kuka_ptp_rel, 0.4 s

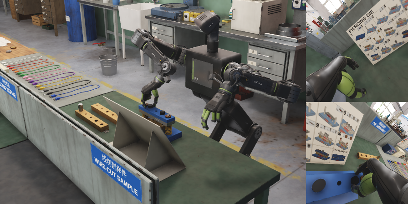R joints 121 14 -112 112 83 -89 128, 440 -47 146, 1 0 -100, 83 -55 0, 18, tips 14 23 125, 16 68 125, 7 45 63, -10 43 56, -22 42 51. L joints 96 84 -73 114 81 -79 30, 439 396 209, 0 0 -100, -100 -1 0, 68, tips 15 -5 124, 24 -88 126, 6 -89 125, -10 -40 66, -21 -39 59. Torso joints 371. Base. Camera 1504 1344 939, -56 -72 -41, -78 63 -3

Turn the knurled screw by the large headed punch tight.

R: PTP_REL {A1 -1.01, A2 15.17, A3 -0.43, A4 8.35, A5 -11.19, A6 23.44, A7 -39.19}
R: GRIP(19.2)
R: SET_thumb({thumb_x -0.2, thumb_y -1.3, thumb_z 0.1})
R: SET_middle({middle_x 0.0, middle_y 0.2, middle_z 2.4})
R: SET_ring({ring_x 0.1, ring_y -1.8, ring_z 2.2})
R: SET_little({little_x 0.0, little_y -0.6, little_z 1.2})
L: PTP_REL {A1 -0.10, A2 0.09, A3 -0.08, A4 -0.13, A5 0.03, A6 0.20, A7 -0.17}
L: GRIP(67.9)
